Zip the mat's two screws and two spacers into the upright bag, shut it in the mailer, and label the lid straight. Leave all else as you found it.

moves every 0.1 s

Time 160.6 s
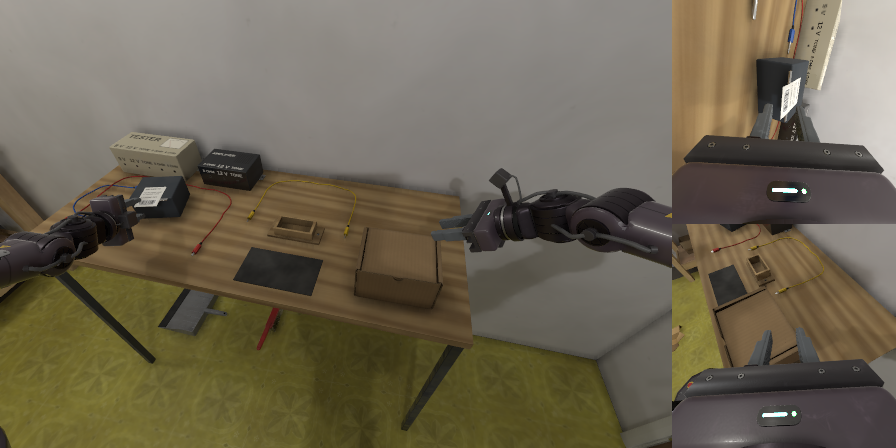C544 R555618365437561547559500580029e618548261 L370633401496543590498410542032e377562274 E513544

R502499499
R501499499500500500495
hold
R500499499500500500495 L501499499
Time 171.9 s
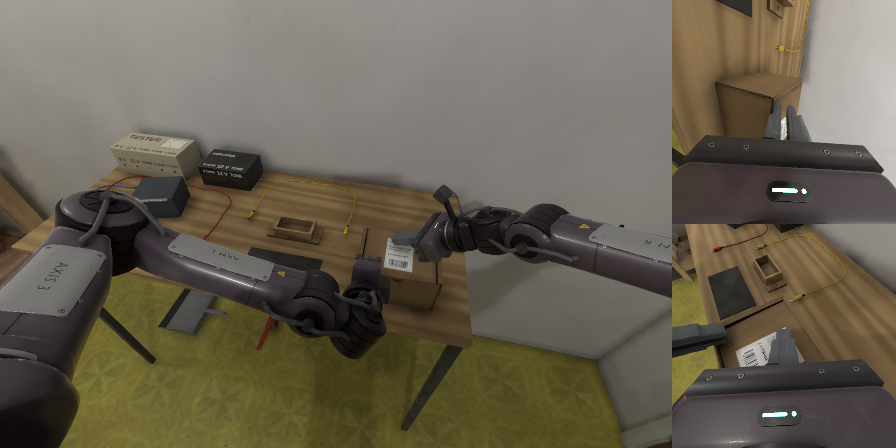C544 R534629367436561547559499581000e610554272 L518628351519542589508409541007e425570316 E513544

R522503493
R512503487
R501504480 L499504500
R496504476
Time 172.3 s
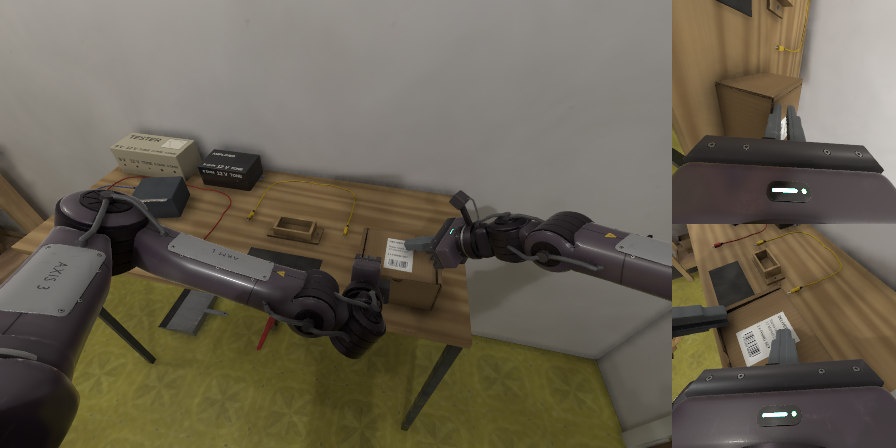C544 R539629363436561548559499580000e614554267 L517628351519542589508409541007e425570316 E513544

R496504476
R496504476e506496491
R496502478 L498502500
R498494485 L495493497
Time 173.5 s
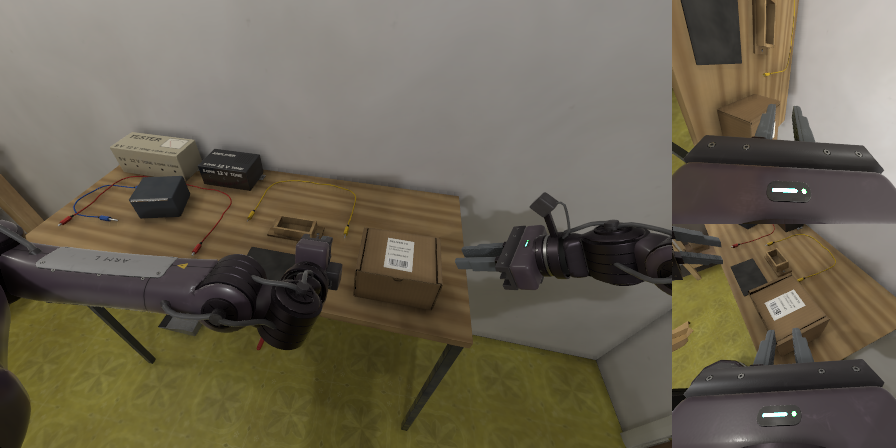C544 R560611340436561547560500580024e629547237 L495611347519543588509410542024e398568302 E513544

L501500500
hold
hold
hold
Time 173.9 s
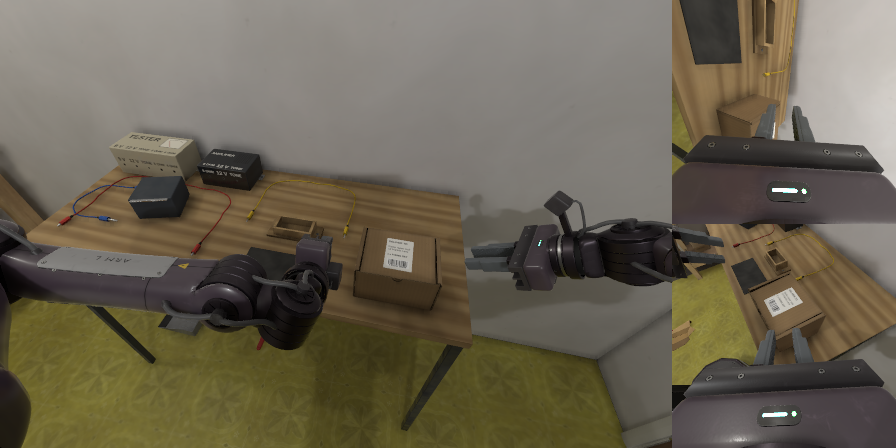C544 R561610339436561547559500580024e628547235 L495611347518543588509410542024e397569301 E513544

hold
hold
R499499499
hold
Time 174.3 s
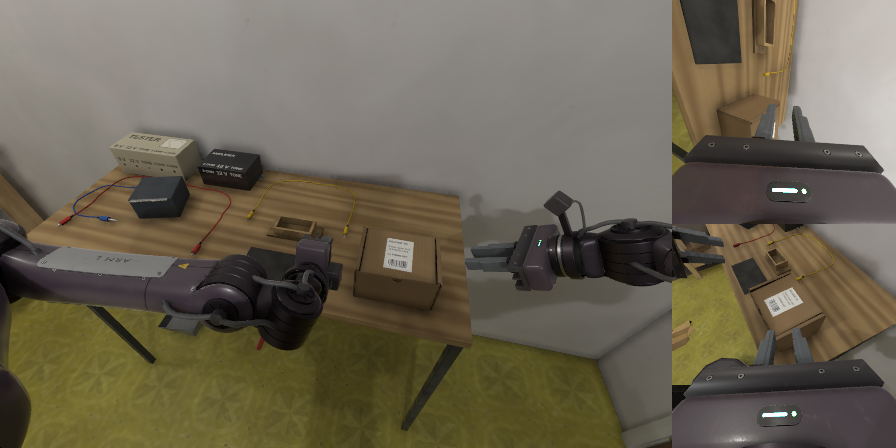C544 R561610339436561547559500580024e628547235 L495611347518543588509410542024e397569302 E513544

hold
hold
hold
hold
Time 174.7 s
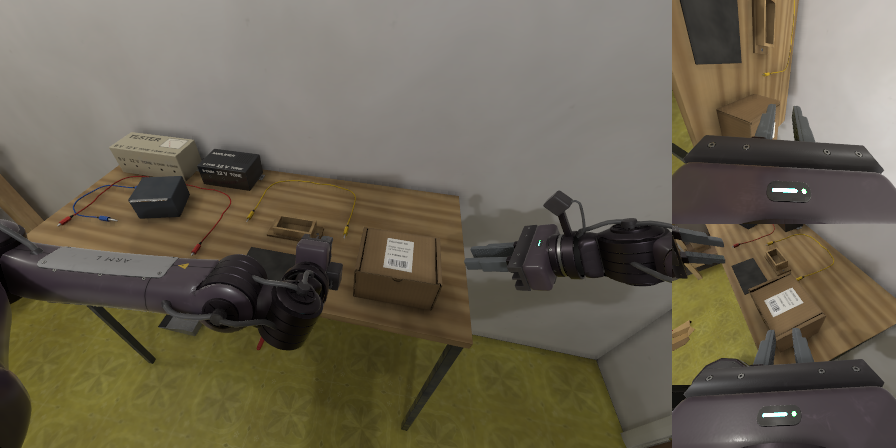C544 R561610339436561547559500580024e628547235 L495611347518543588509410542024e397569302 E513544

hold
hold
hold
hold
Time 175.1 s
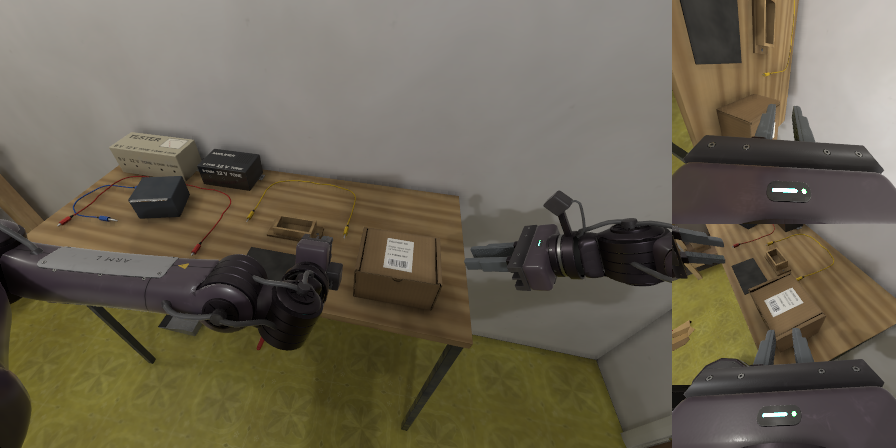C544 R561610339436561547559500580024e628547235 L495611347518543588509410542024e397569302 E513544

done
